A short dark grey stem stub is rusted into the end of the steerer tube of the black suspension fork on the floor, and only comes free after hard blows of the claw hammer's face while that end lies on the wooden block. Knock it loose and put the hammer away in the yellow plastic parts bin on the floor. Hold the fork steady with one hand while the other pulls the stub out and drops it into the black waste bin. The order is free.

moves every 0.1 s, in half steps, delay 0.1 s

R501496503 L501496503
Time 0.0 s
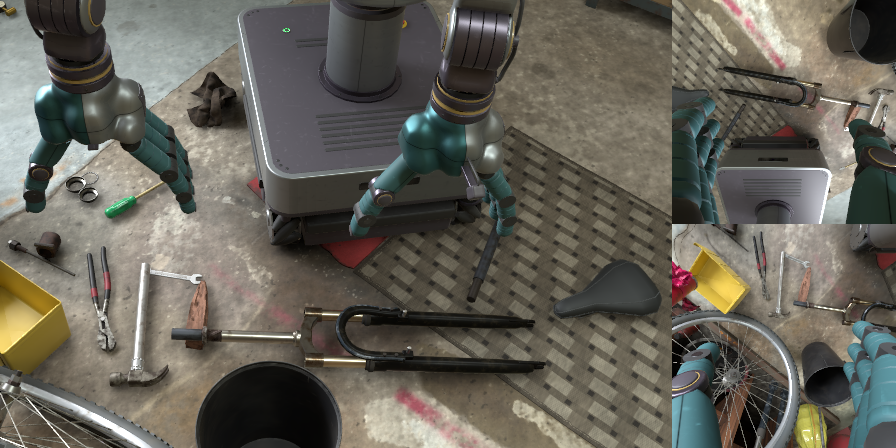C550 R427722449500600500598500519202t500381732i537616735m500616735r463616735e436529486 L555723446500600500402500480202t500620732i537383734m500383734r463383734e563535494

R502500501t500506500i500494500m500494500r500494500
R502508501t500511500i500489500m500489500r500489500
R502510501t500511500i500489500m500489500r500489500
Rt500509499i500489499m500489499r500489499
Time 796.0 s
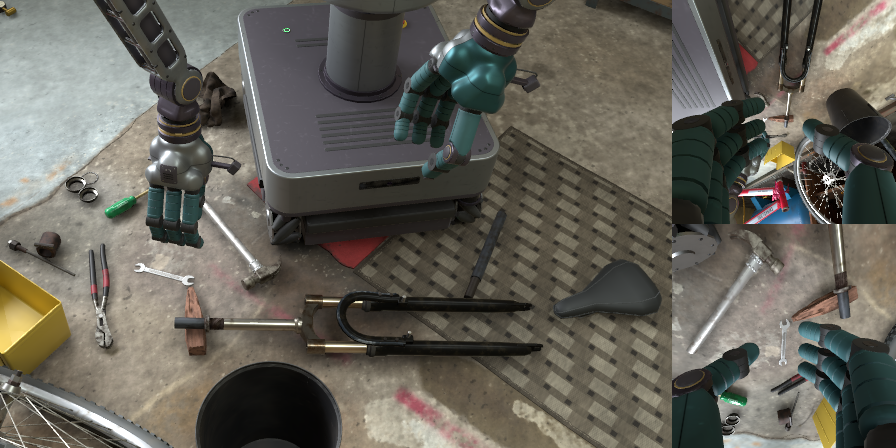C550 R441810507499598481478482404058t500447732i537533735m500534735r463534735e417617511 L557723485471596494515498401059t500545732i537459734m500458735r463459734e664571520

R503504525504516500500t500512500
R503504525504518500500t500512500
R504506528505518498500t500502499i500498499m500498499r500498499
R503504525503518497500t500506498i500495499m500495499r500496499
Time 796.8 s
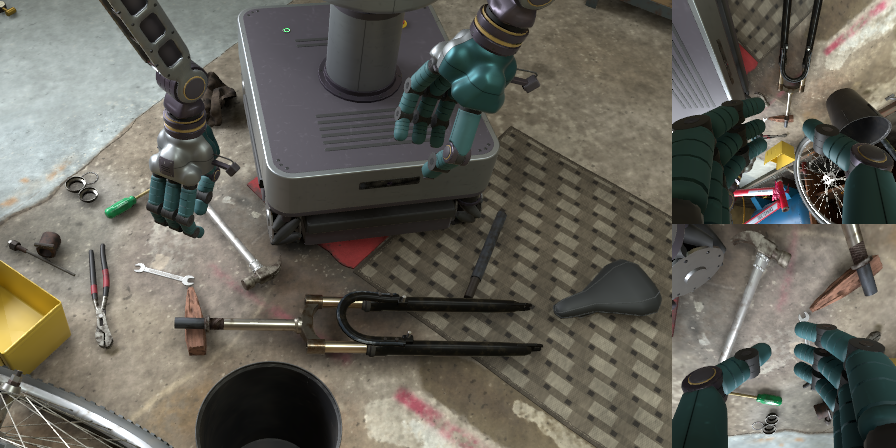C550 R442813517498599488455489412035t500466731i537529734m500529734r463529734e415620515 L557723485471596494515498401059t500545732i537459734m500458735r463459734e664571520

R503504525503518497500t500499501
R502504527503516497500i500503501
R503504525505516498500
R503504525505516498500
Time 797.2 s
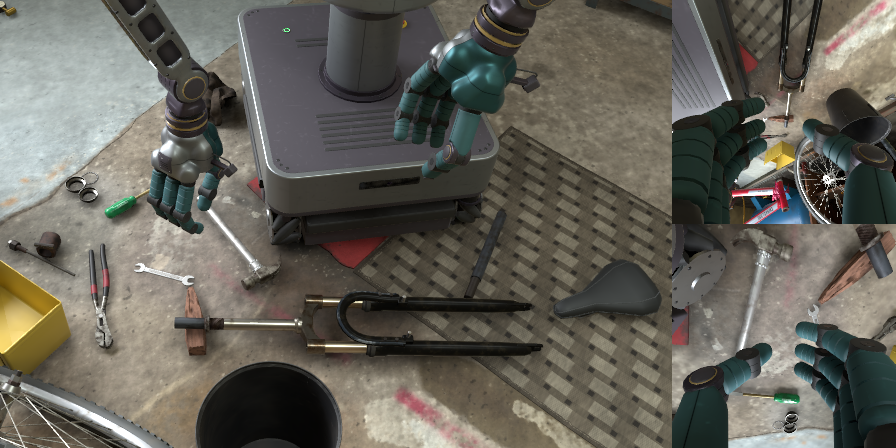C550 R442815522499600491443492418036t500466732i537530734m500530734r463530734e414622519 L557723485471596494515498401059t500545732i537459734m500458735r463459734e664571520

R504504523505518498500
R503504525503516497500
R502504522503514499500
R502504522503514499500
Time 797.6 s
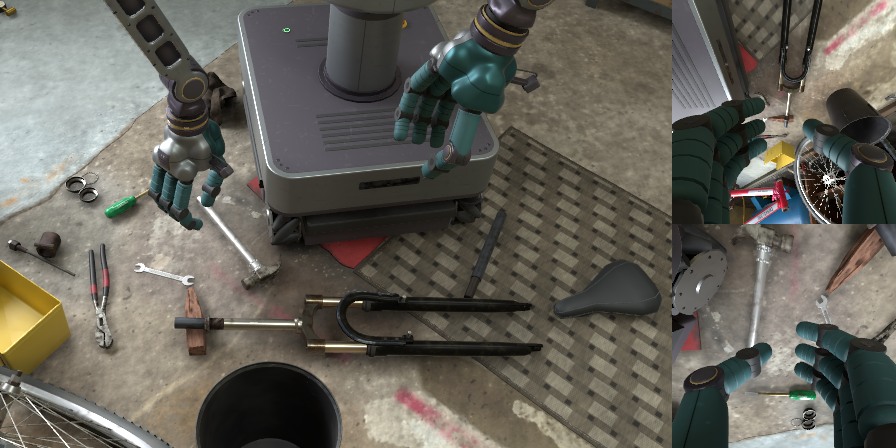C550 R443817527499600495434496425036t500466732i537531734m500530734r463530734e413624521 L557723485471596494515498401059t500545732i537459734m500458735r463459734e664571520

R503502519503512499500e495508513
R502502516503510499500e495506513
R501500513503510499500
R502500512503510499500
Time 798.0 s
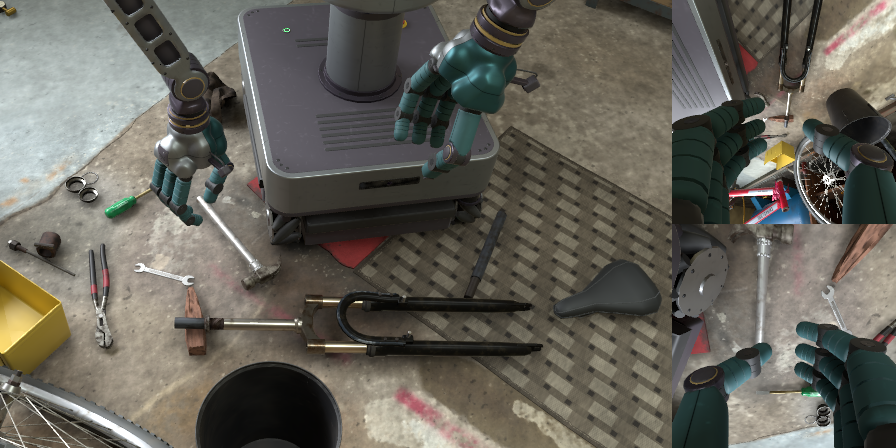C550 R443818531500600497427498431036t500466732i537531734m500530734r463530734e411625524 L557723485471596494515498401059t500545732i537459734m500458735r463459734e664571520

R500500511503508499500
R500500511503506499500
R501500509501504498500
hold
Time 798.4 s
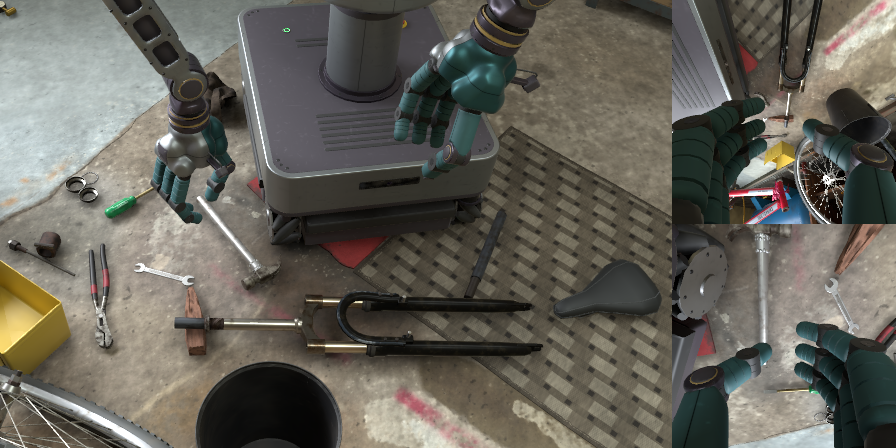C550 R443819534500600499423499436036t500466732i537531734m500530734r463530734e411626525 L557723485471596494515498401059t500545732i537459734m500458735r463459734e664571520

R499498502500502500500
hold
R500496500
hold
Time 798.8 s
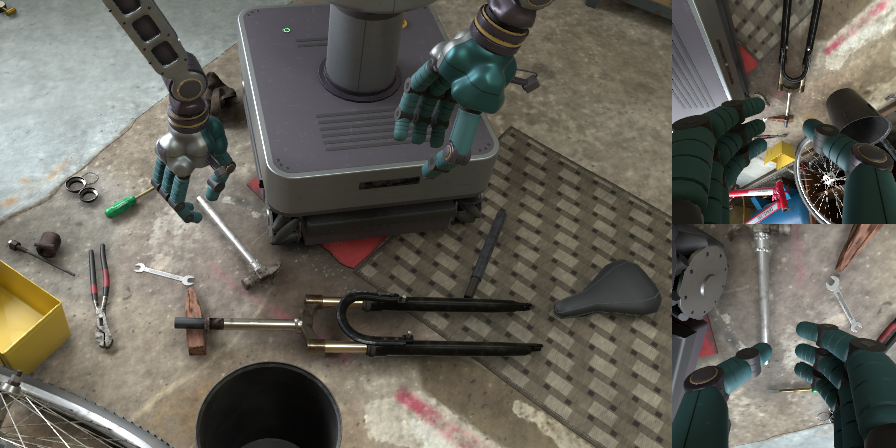C550 R443819534501600499422500437036t500466732i537531734m500530734r463530734e410626526 L557723485471596494515498401059t500545732i537459734m500458735r463459734e664571520

R507506503
R518522509
R533542515500502500500
R542554519
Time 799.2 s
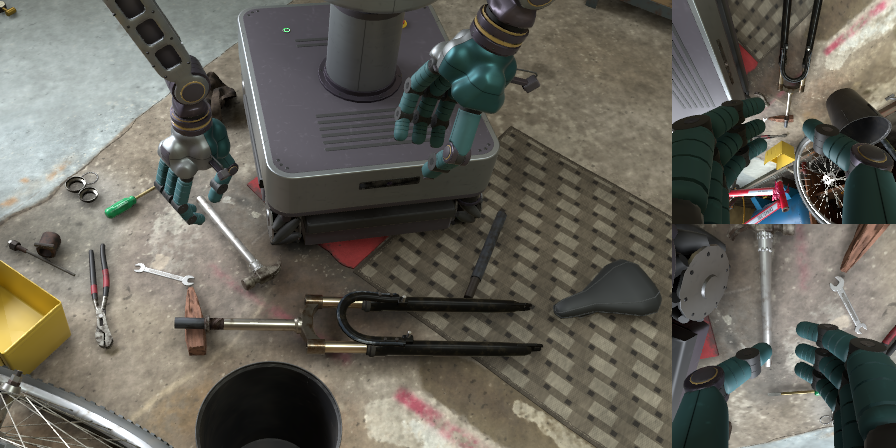C550 R446822535501600499422501437036t500466732i537531734m500530734r463530734e412628526 L557723485471596494515498401059t500545732i537459734m500458735r463459734e664571520

R538560518499502502500
R531560515
R518556509
R509548504
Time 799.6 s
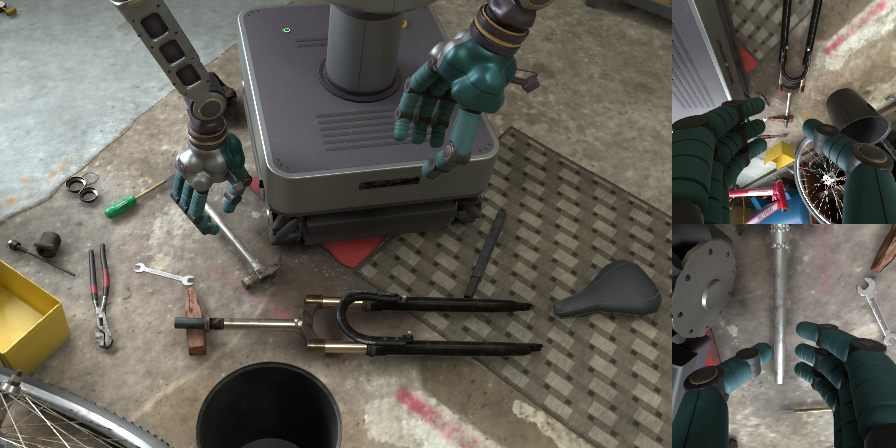C550 R453835538501600499421501438036t500466732i537531734m500530734r463530734e421640530 L557723485471596494515498401059t500545732i537459734m500458735r463459734e664571520

R502536501
R502526501
R499514502
R499504502
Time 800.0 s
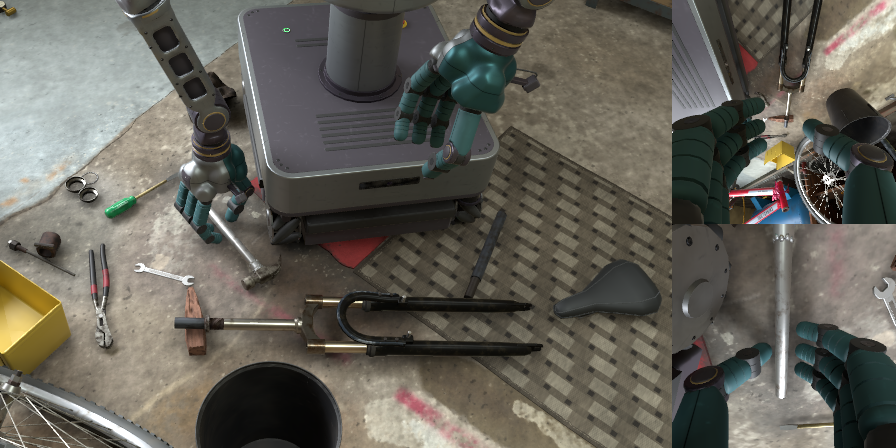C550 R453843539501600499421500438036t500466732i537531734m500530734r463530734e427648533 L557723485471596494515498401059t500545732i537459734m500458735r463459734e664571520

R500498500
Rt500501500
Rt500505500i500495500m500496500r500496500
hold
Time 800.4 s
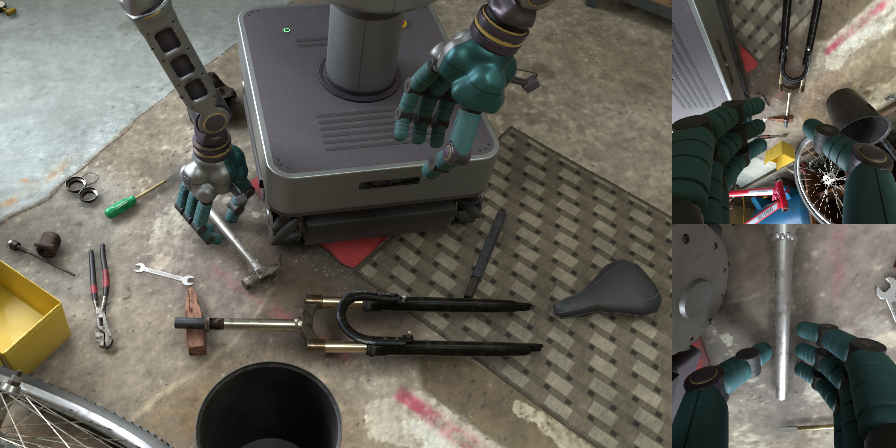C550 R453844539501600499421500438036t500466732i537531734m500530734r463530734e428649534 L557723485471596494515498401059t500545732i537459734m500458735r463459734e664571520

Rt500505500m500496500r500495500
Rt500505500i500495500m500496500r500496500
Rt500505500i500496500m500496500r500496500
Rt500505500i500495500m500496500r500496500
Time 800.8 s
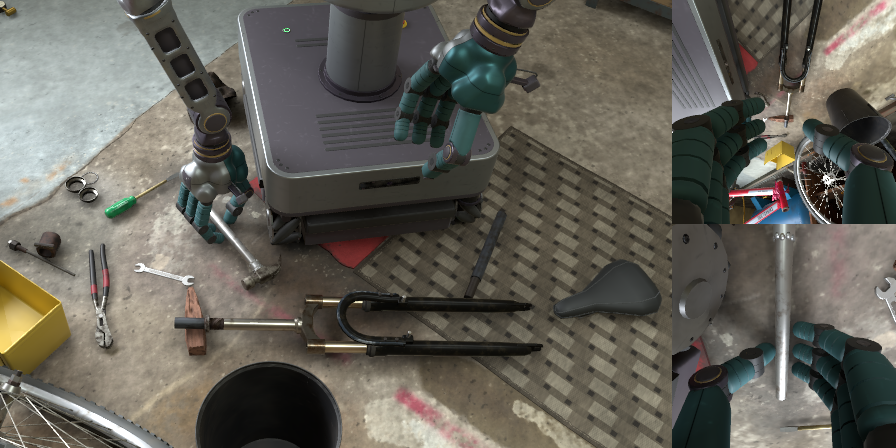C550 R453844539501600499421500438025t500472732i537525734m500525734r463525734e428649534 L557723485471596494515498401059t500545732i537459734m500458735r463459734e664571520

Rt500499500i500495500m500496500r500496500
Ri500495500m500496500r500496500
Rt500498500i500501500m500496500r500496500
Rm500496500r500495500
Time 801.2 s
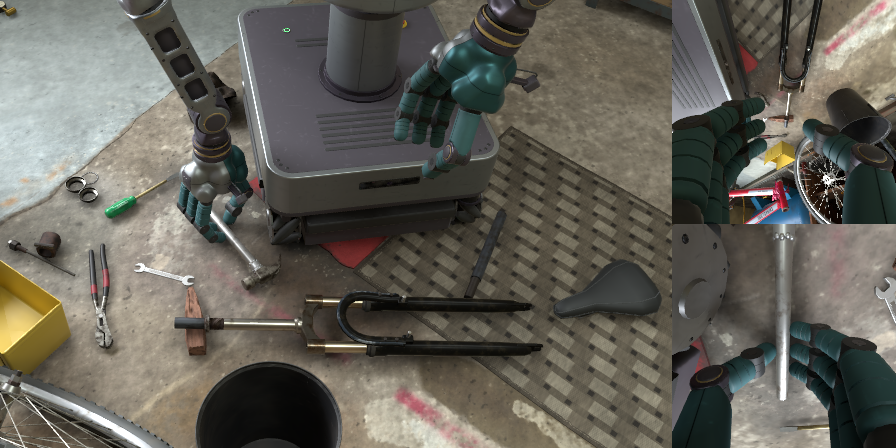C550 R453844539501600499421500438020t500472732i537520735m500521734r463520734e428649534 L557723485471596494515498401059t500545732i537459734m500458735r463459734e664571520

Ri500502500m500496500r500495500
Rt500505498i500497499m500499499r500499499
Rt500512496i500493498m500496498r500497498
Rt500519493i500490497m500493497r500493497
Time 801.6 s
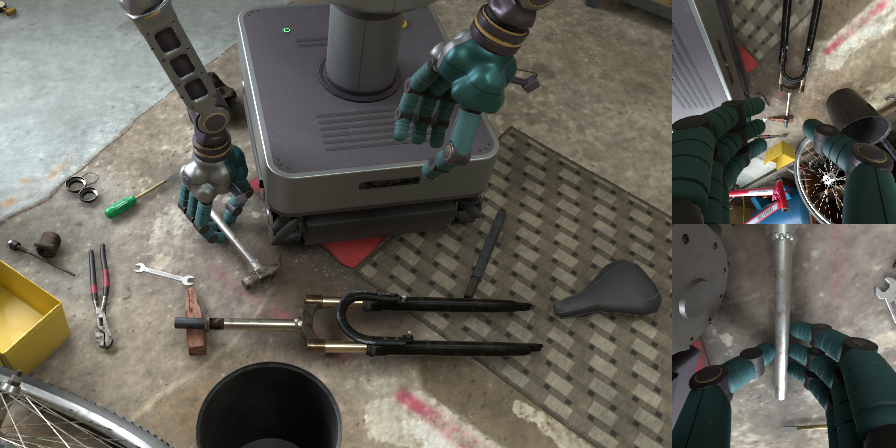C550 R453844539501600499422500438018t500472732i537521734m500519734r463518734e428649534 L557723485471596494515498401059t500545732i537459734m500458735r463459734e664571520

Rt500519493i500491497m500491497r500491497
Ri500490497
Rm500490497r500490497
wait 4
R499498502
R499500502
hold
hold
R500496500500506500500
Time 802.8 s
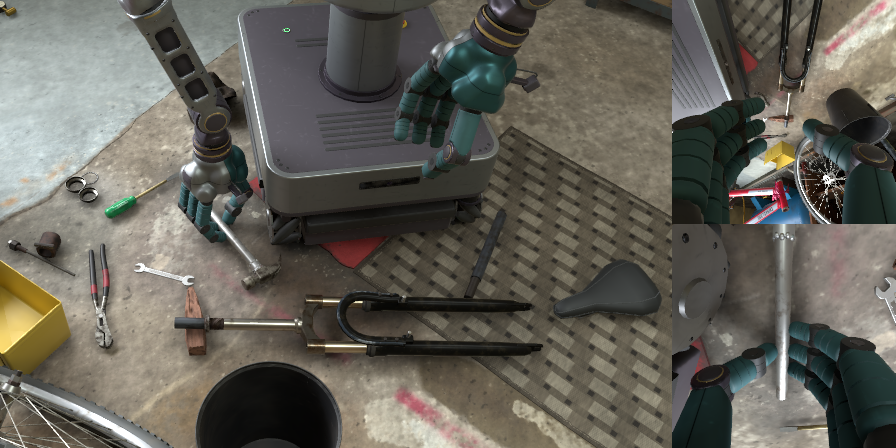C550 R453844539501600499422500438015t500475731i537519734m500518734r463517734e428649534 L557723485471596494515498401059t500545732i537459734m500458735r463459734e664571520

R499494497500510500500
R500496496500514500500
R499496493500518500500
R501496492500522500500
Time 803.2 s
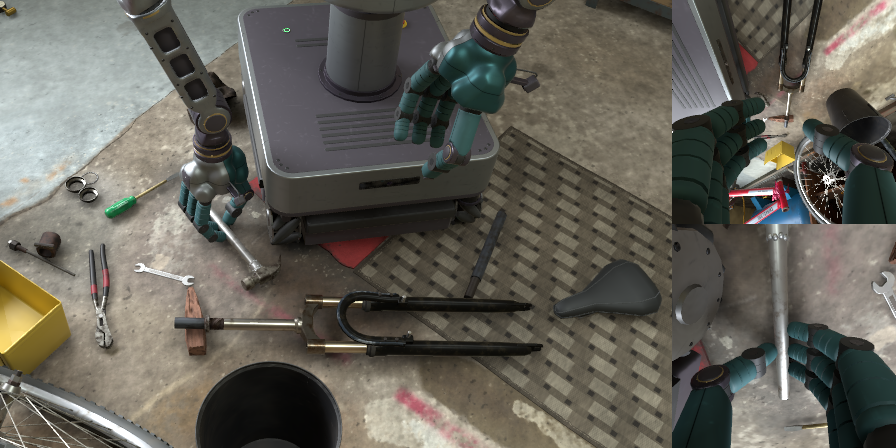C550 R453844538500600499417500444015t500475732i537517734m500518734r463519735e428649534 L557723485471596494515498401059t500545732i537459734m500458735r463459734e664571520

R501496492498522499500i500495498r500488495
R500496494499524497500
R500496496499524497500
R500496494498524499500
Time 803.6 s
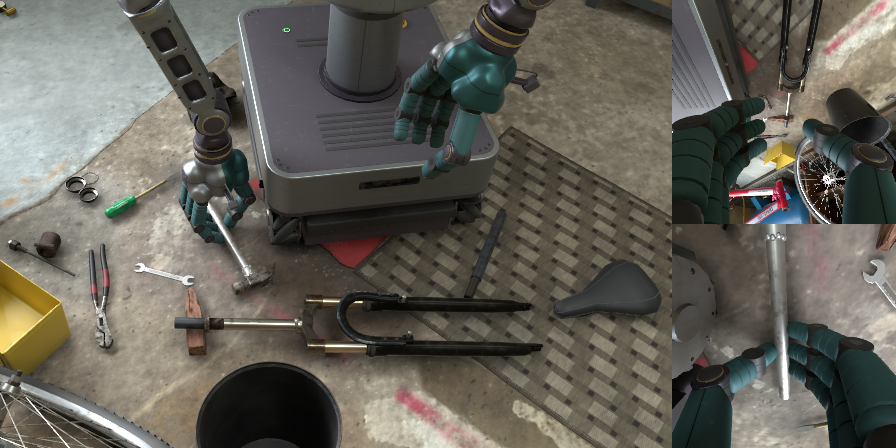C550 R454844537501600499410500457015t500475732i537516734m500518734r463519735e426649536 L557723485471596494515498401059t500545732i537459734m500458735r463459734e664571520

R502496496500522500500
R502496496500520500500
R500496496500518500500e491504516
R500496496498514499500
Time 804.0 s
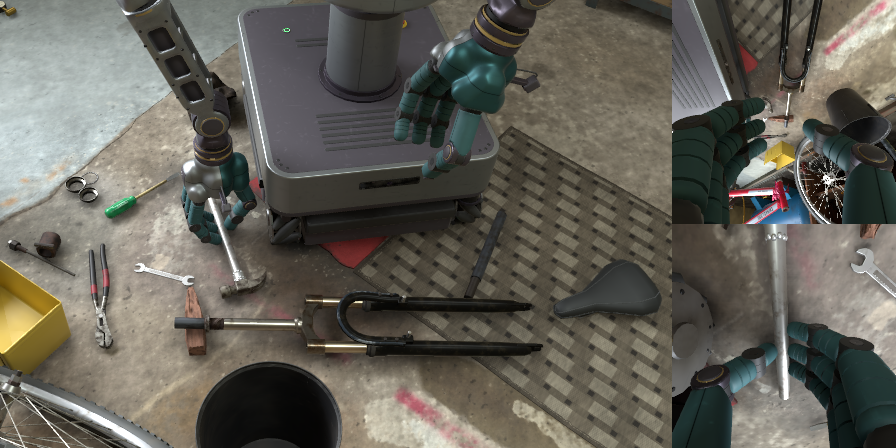C550 R454844536500600499405500470015t500475732i537517734m500518734r463519735e425649537 L557723485471596494515498401059t500545732i537459734m500458735r463459734e664571520

R502496496498512499500
R502498496500510500500
R503500497500510500500
hold
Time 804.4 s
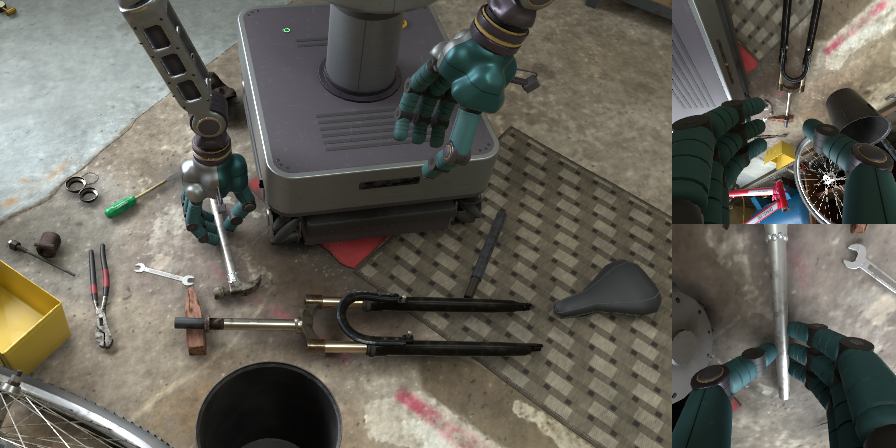C550 R453844536501600499403500475015t500475732i537517734m500518734r463519735e423649541 L557723485471596494515498401059t500545732i537459734m500458735r463459734e664571520

hold
R500496500500500500500
hold
hold
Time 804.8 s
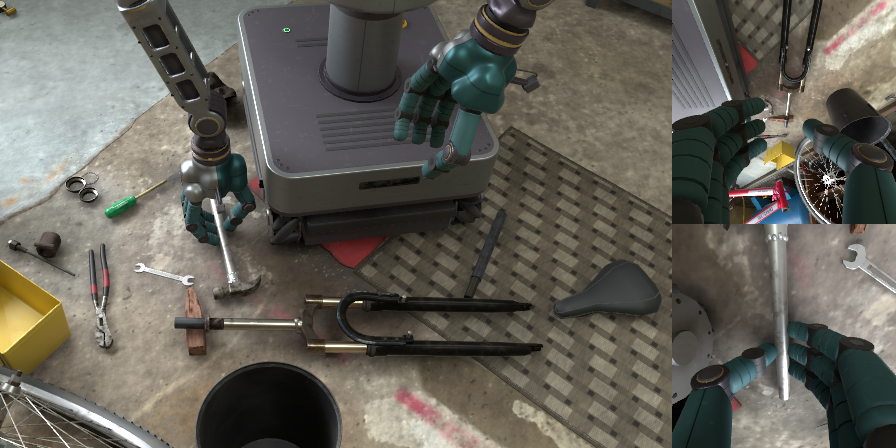C550 R453844536502600498403501475015t500475732i537517734m500518734r463519734e423649541 L557723485471596494515498401059t500545732i537459734m500458735r463459734e664571520

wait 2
Rt500512496i500497499m500494498r500492497
Rt500503499i500499499m500499499r500498499
Rt500499500i500501500m500501500r500501500
Rt500499500i500502500m500502500r500501500
Rt500498500i500502500m500502500r500502500
Rt500498500i500503500m500503500r500503500
Rt500493499i500509500m500509500r500509499
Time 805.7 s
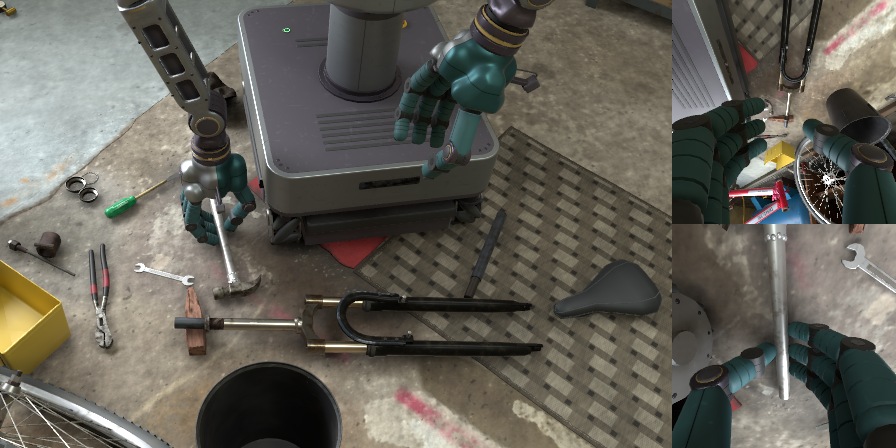C550 R453844536501600498403501476019t500473732i537518734m500520734r463521735e423649541 L557723485471596494515498401059t500545732i537459734m500458735r463459734e664571520

R502498501t500492499i500509501r500508500
Rt500492499i500508501m500507500
Rt500493500
R510496496499502502500t500493500
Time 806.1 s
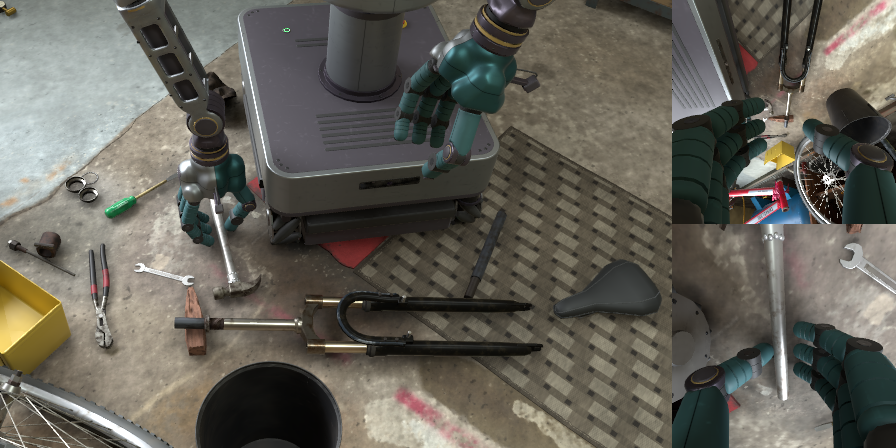C550 R453844536502600498403501476032t500468731i537527734m500528734r463529734e423649541 L557723485471596494515498401059t500545732i537459734m500458735r463459734e664571520

R515492478501504503500t500494501
R523488455501506503500i500501500
R528490432
R534498421
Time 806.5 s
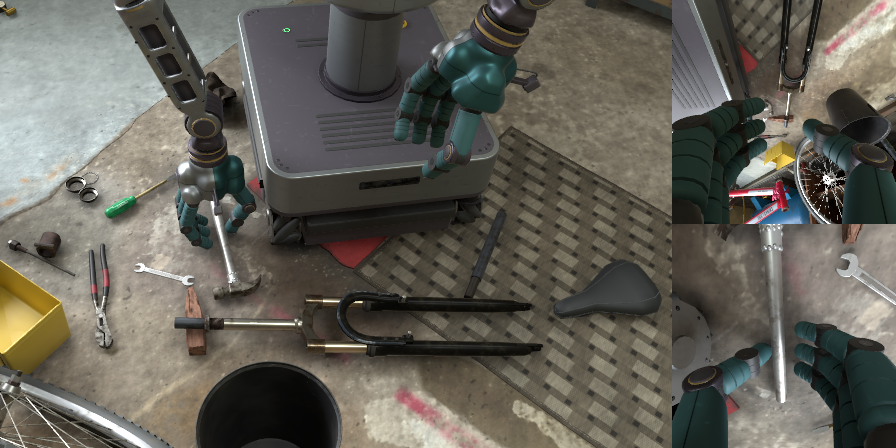C550 R453843532502600497403502475036t500465731i537529734m500529734r463529735e423648539 L557723485471596494515498401059t500545732i537459734m500458735r463459734e664571520

R536502417
R533502425
R521500437t500498501
R513498447t500504500
